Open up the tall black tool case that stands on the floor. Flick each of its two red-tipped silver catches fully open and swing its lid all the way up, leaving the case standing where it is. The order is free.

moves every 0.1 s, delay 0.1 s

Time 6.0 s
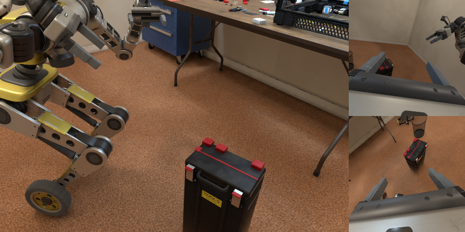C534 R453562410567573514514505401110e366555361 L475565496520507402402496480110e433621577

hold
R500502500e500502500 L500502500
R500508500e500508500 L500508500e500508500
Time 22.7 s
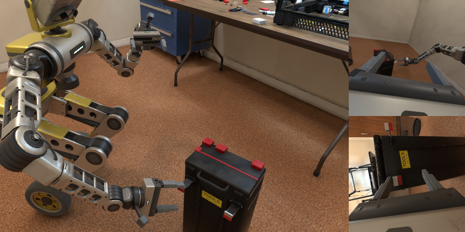C534 R505674390591530528478593470078e411601364 L475589497520507402402497480110e433645577

R495484493493500506500
R492480489492500505500
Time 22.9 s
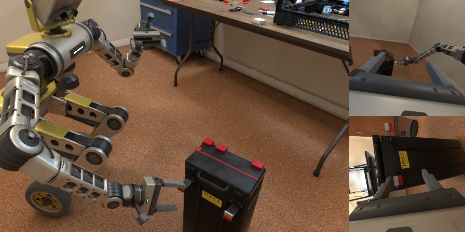C534 R505672389590536526474590465078e407598362 L475589496520507402402496480110e433645577

R494487492495500503500
hold
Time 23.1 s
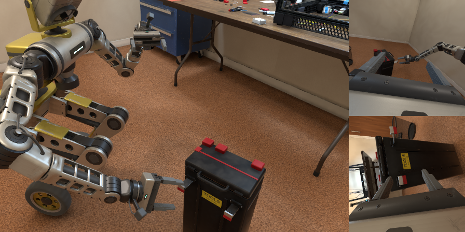C534 R503668386588540523471587460078e403595361 L475589497520507402402496480110e433645577

hold
R500499500500500500500
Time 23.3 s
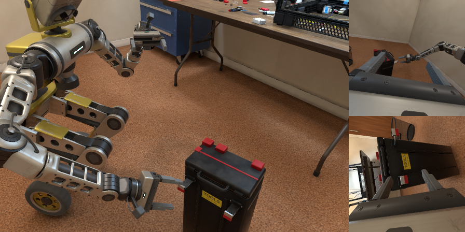C534 R503668386588541523470587460078e403595361 L475589497520507402402496480110e433645577

R500500500
R501499500500500500460
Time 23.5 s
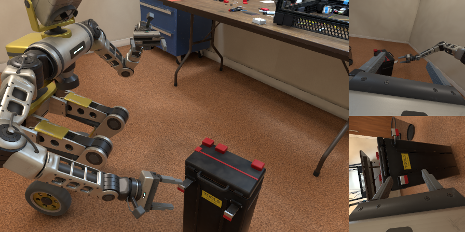C534 R503667386588541523470587460078e403595361 L475589497520507402402496480110e433645577

R501495500500500501460
R502489500499499501460
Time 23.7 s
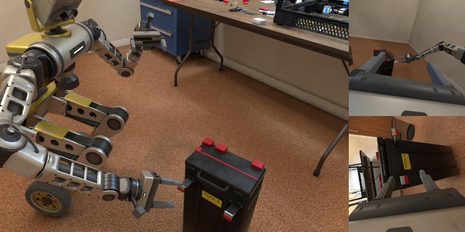C534 R503667386588542523470586460038e403595361 L475589496520507402402496480110e433645577

R507481499497498503484
R513475498496498505500
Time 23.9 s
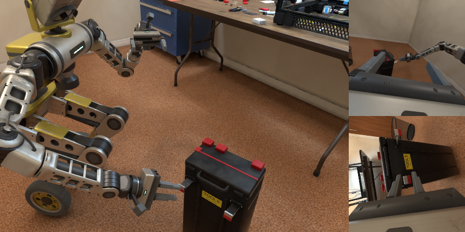C534 R505661386586545524468584457022e402593360 L475589497520507402402496480110e433645577

R518476498497498505500e507489500
R521483499497497505500e519483504 Le501500500
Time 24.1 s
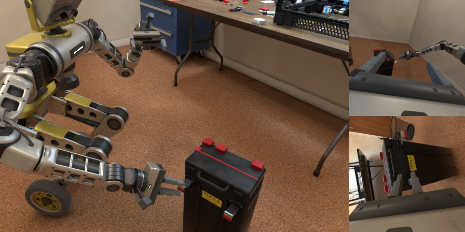C534 R509656386584549524465582454022e403591360 L475589496520507402402496480110e433645577

R526488499497497504500e533473509 Le501500500
R531490498497498504500e545466517
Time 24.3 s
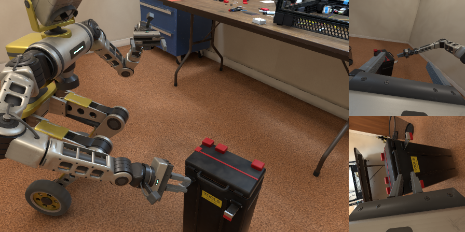C534 R515654386582552524464580451022e410585362 L475589496520507402402496480110e433645577

R532494498497498504500e546470522
R529500500498499503500e536486520
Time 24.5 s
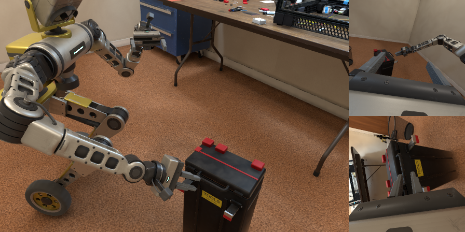C534 R521653385581554524463578449022e420578367 L475589497520507402402496480110e433645577

R523506504499500502500e526501515
R516510506e516509509
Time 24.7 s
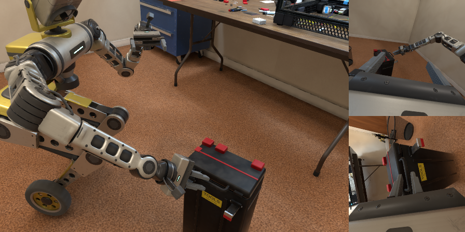C534 R526654386580556524462577448022e427578371 L475589496520507402402496480110e433645577

R511507506e510510505
R506506504e505509502
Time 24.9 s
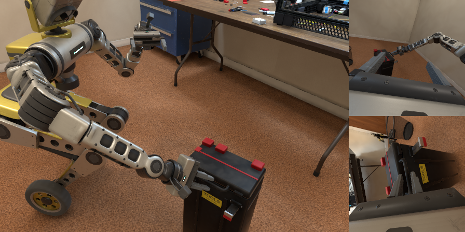C534 R529656388580556524462577448022e429580372 L475589497520507402402497480110e433645577

R503503503e501506500
R501502501e499504499
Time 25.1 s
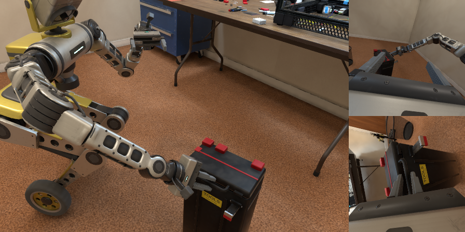C534 R530657388580556524462577448022e429581372 L475589497520507402402496480110e433645577

Re500501500
Re500500500
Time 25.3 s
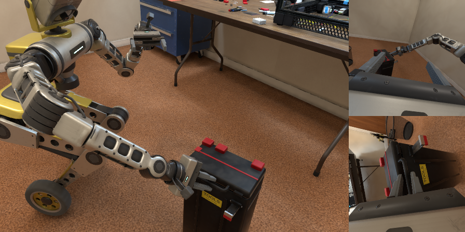C534 R530657388580556524462577448022e429582372 L475589497520507402402496480110e433645577

hold
hold
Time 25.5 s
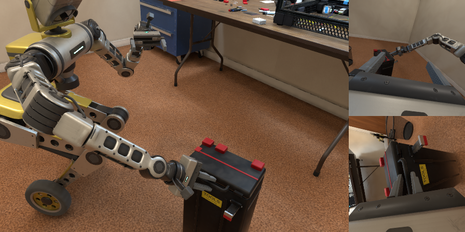C534 R530657388580556524462577448022e429582372 L475589497520507402402496480110e433645577

R500500500499501500488
R500500501498502499500
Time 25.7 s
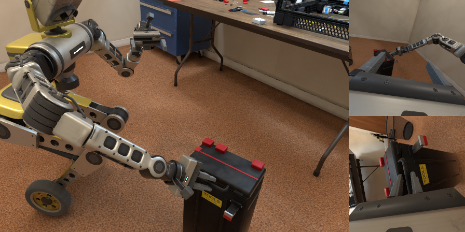C534 R530657388580556523461576448010e429582372 L475589497520507402402496480110e433645577

R500498504498503498500
R500493502496504498497e480528488
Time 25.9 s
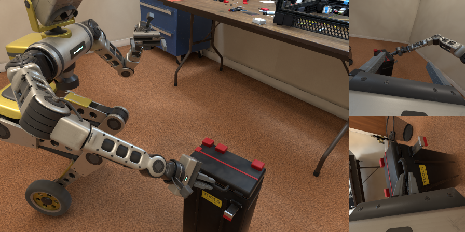C534 R530657388581555519461576448010e425587369 L475589496520507402402496480110e433645577

R501484502494505499500e483520491
R503475502493505500500
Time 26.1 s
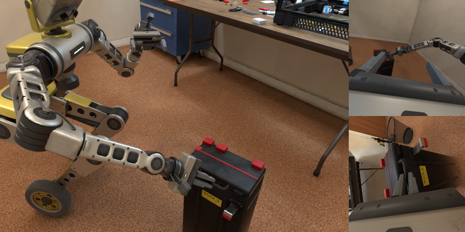C534 R530654389582556514460573445010e421591367 L475589496520507402402496480110e434645577

R506469506493503501500
R509466510494502503500
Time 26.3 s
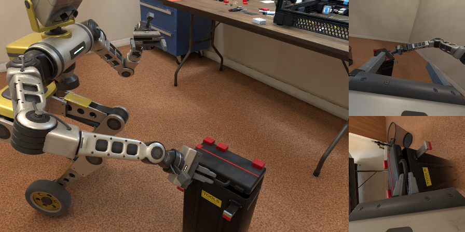C534 R530648389581557509457569442010e421590367 L475589496520507402402497480110e434645577

R512464515494501504500
R514465517493500504500
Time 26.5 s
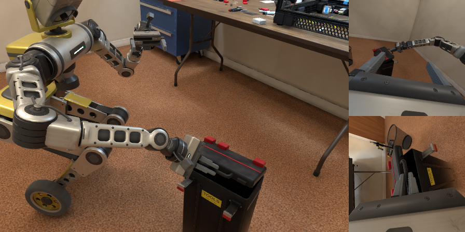C534 R533641392579561505455565439010e423585368 L475589496520507402402496480110e434645577

R516468520493500504500e522478515
R518470523494500504500
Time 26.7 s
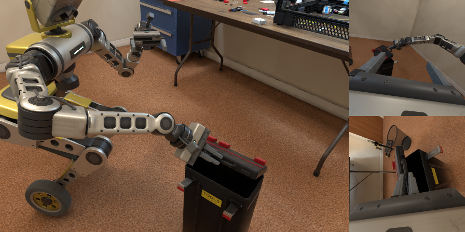C534 R536634396577564501452559435010e428581371 L475589496520507402402496480110e433645577

R519474526494499505500
R520478527493499505500
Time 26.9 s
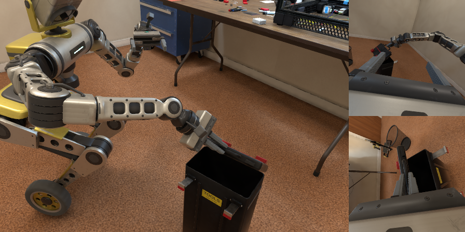C534 R541627403574568497449553432010e433577376 L475589496520507402402496480110e433645577

R521481529493499504500
R522485530494499504500
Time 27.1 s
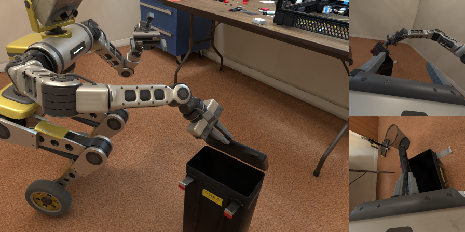C534 R544624407572569494448548430010e439574382 L475589496520507402402496480110e433645577

R520490528494499504500
R518493526495499503500
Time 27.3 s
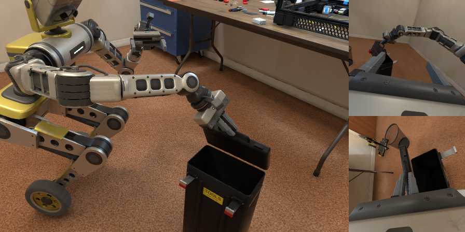C534 R548622413569572491446543428010e445573389 L475589496520507402402496480110e433645577

R516496523496499503500
R513498521496499503500
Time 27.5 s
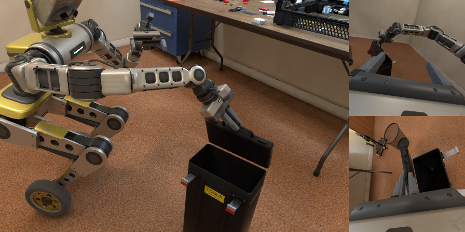C534 R552621418567573488445539426010e449573396 L475589496520507402402496480110e433645577

R510499517497499502500
R508500513498499501500
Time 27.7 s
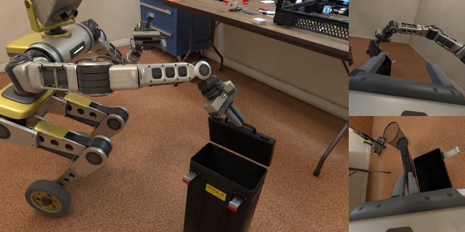C534 R555621422566574486445535424010e452573401 L475589496520507402402496480110e433645577

R506501509
R503501507500500500500
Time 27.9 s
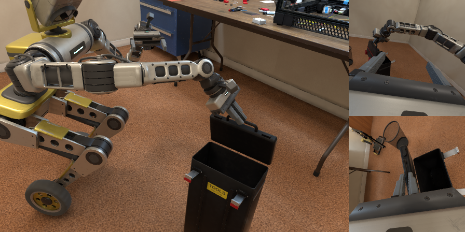C534 R556621423565574486445534424010e453573403 L475589497520507402402496480110e433645577

R501501504
hold
